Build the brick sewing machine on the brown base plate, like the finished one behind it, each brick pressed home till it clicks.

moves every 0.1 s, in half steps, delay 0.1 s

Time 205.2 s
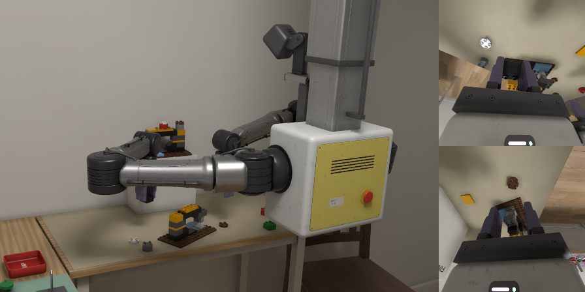C514 R513650699499600500568500426044e578587741 L451649675499600500567500574030e433603594

R568500559500514500500 L607500537499598498500e500500571
R570504558500514500500 L607502537500600500500
R570502558500514500500 L607500537500600500500
R568502559500514500500 L605500535499598498500
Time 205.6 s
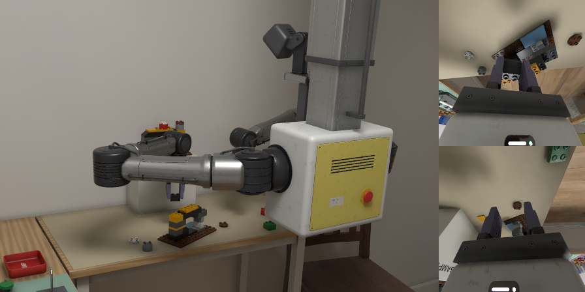C514 R528651712499600500559500420044e595586749 L474649683499600500599501510030e433603610

R566516560499512498500 L589502532499590498500
R567532557499512498500 L572502524502580499500
R564548552500512500500e571520512 L546510515502556499500
R559556549500512500500 L525522507500530500500
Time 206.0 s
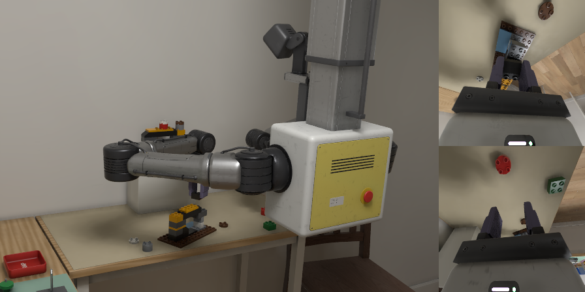C514 R542655724500600500552500414044e613588754 L491649689500600501586500450030e437605626

R545560539500510500500 L509532502500512500500
R531558526500508500500 L502536499
R516546512 L498532501
R506532505502502499500 L498524501e499506498
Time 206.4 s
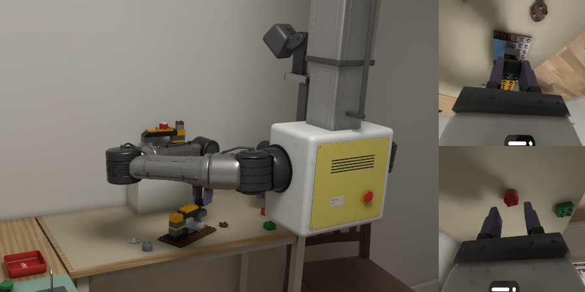C514 R551667731500600499546500411044e624594755 L494656689500600500582500442030e438608629

R500516500 L500512500
hold
hold
hold
hold
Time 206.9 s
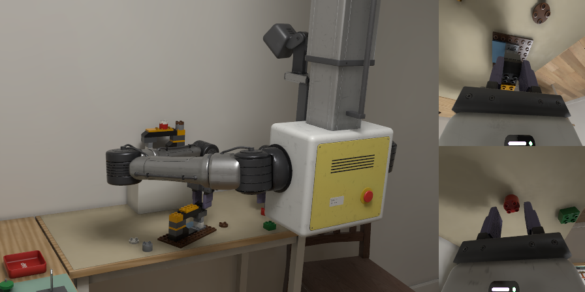C514 R551670731500600500545500411044e624596755 L494658689500600501582500443030e438609629

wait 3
L498500499
L497500497
L497502497
L499504498
hold
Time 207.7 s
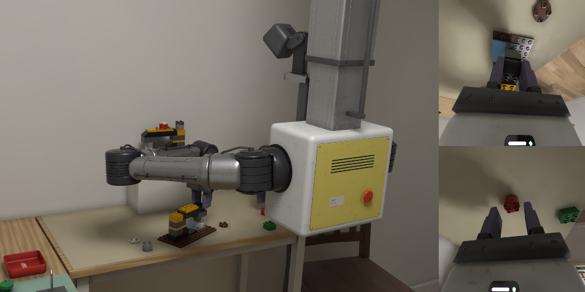C514 R551670731500600500545500411044e624596755 L493658689500600501582500443030e438609629

L500506500
R501502502500490500500 L500514500
R501506502500480500500 L500522500
R500514500500480500500 L500522500
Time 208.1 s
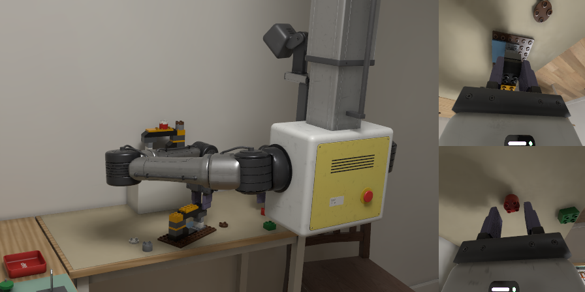C514 R551670731500600500548500412044e624596755 L493659689500600501582500443030e438610628

R502520499500486500500
R502524499 L500510500
R502524499500498500500 L500504500
R500520500 L500502500
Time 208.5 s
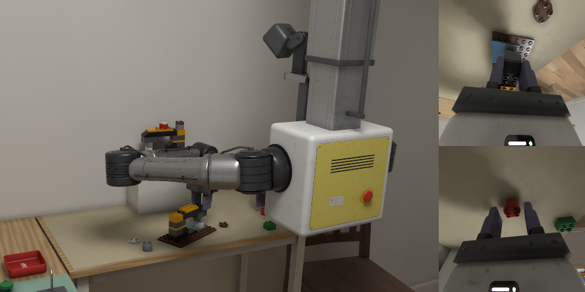C514 R551674731500600500557500418044e624599755 L493660689500600500582500443030e438610629

R500514500
R500508500
hold
hold
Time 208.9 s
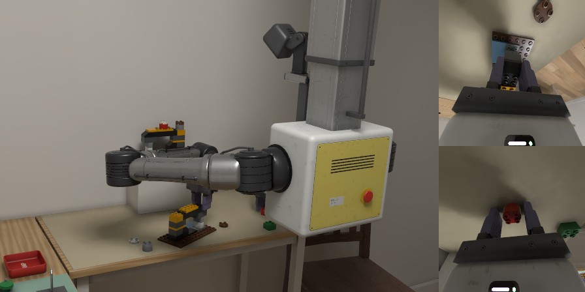C514 R551677731500600500557500418044e623601755 L493660689500600500582500443030e438610629

hold
R500500500500500500460 L500502500500500500513
R500500500500500500460
R500500500500500500460
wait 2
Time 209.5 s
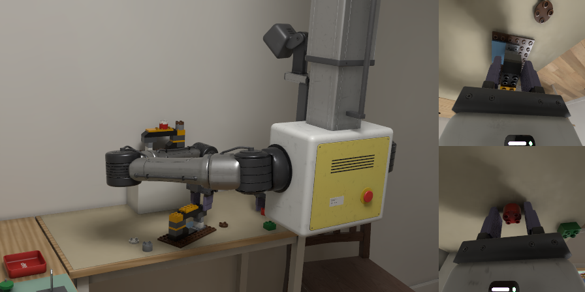C514 R551677731500600500557500418039e623601755 L493660689500600500582500443043e438610628

R500500500500500500465
hold
hold
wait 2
R500476500 L497478497
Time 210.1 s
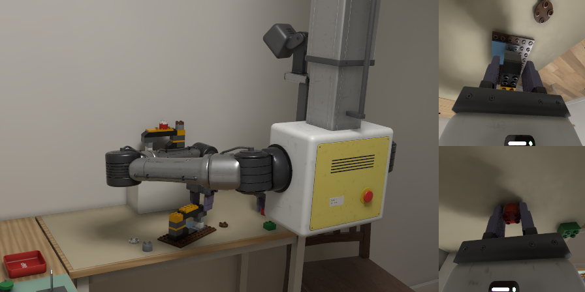C514 R551677731500600500557500418030e623601755 L493660689500600500582500443043e438610628

R499448498e504466499 L492456494500496500500
R489424493500498500500e495450497 L472444483500486500500
R478412484499496498500 L449450469500478500500
R456406463499492498500 L422468450500468500500
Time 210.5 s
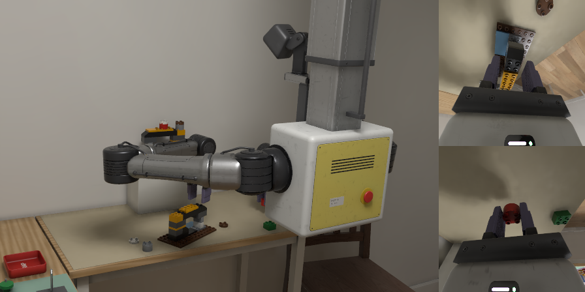C514 R550666731500600500558500418030e624595755 L489651687500600501585500448043e437607626

R436412446500490500500 L401488436498464501500e482486386
R419438431500488500500 L389500429498460501500e486486371
R410466423498486501500 L386502428500460500500e497488373
R409490419498486501500 L386512426500460500500
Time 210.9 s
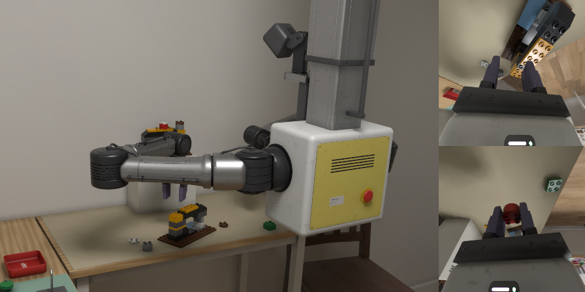C514 R536650719500600500564500423030e610585753 L468649674500600500596500473043e433603603

R405494420500488500500 L388520427500460500500
R405502420500488500500 L394540432500460500500
R405500420501488502500e392502447 L402550438500462500500
R407500421501486502500e396502439 L425556452498470501500
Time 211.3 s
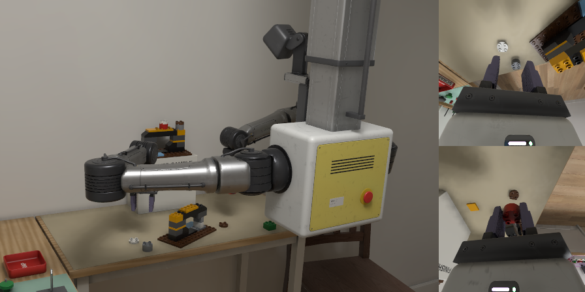C514 R515649702501600500571499429030e586585745 L445654659500600500600500502043e435603579

R407500421500486500500e401508434 L448554467499478502500
R407502421498488501500e408514430 L475546485501488502500
R410502425499488502500 L490532495
R422502434501488502500 L500516500
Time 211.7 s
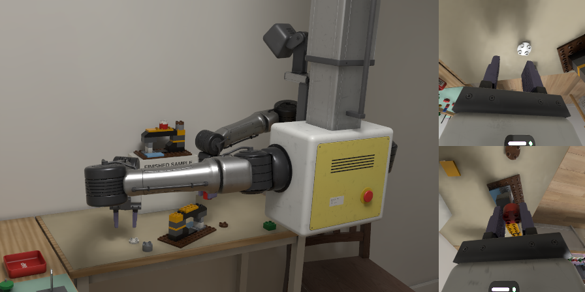C514 R496649685501600499577499436030e565587731 L435665652500600500599500516043e437604572

R436502448501490502500 L501504502500500500500
R459508467501492502500
R478514484
R493514496500498500500
